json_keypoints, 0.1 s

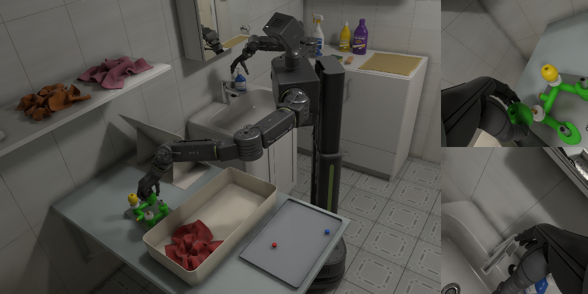R 273 -536 207, 0 0 -100, 90 -43 0, 81, tips 13 -10 103, 18 89 104, 3 90 105, -11 90 102, -24 88 86. L 660 431 150, 0 0 -100, -94 -34 0, 33, tips 13 -16 104, 20 -61 105, 5 -61 105, -9 -35 47, -18 -35 43. Base. Camera 290 1475 1038, 6 -83 -55, -99 0 -11
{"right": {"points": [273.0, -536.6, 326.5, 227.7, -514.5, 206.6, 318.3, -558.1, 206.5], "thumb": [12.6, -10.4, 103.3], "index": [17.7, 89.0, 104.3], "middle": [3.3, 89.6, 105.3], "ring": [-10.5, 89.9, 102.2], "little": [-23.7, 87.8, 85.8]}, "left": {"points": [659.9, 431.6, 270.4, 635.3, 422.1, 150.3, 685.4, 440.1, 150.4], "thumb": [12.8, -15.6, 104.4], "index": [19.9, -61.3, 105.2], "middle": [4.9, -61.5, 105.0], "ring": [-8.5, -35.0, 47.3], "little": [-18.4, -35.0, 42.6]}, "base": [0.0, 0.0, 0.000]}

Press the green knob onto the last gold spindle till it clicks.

{"right": {"points": [272.5, -536.6, 326.7, 227.3, -514.5, 206.7, 318.0, -558.1, 206.7], "thumb": [12.5, -10.3, 103.3]}, "left": {"points": [674.0, 434.2, 255.8, 656.3, 427.1, 135.8, 692.6, 440.3, 135.8], "thumb": [13.7, -26.9, 102.8], "index": [19.0, -55.7, 104.2], "middle": [4.9, -55.1, 103.1], "ring": [-8.7, -34.8, 47.7], "little": [-18.1, -35.1, 42.8]}, "base": [0.1, 0.0, 0.000]}
